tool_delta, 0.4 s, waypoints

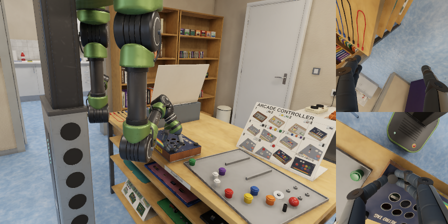R 40 491 978, 0 100 0, -94 0 35, 15, tips 0 -17 144, 12 14 146, -12 15 146. L -484 425 1406, -17 83 53, -50 39 -78, 126, tips 0 75 145, 12 -74 147, -12 -74 147. Base. Camera 1366, 1 29 96, 100 -4 0

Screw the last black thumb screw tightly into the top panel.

R498500500500501412503t500499500i500500500m500501500 L500500500 B500500500
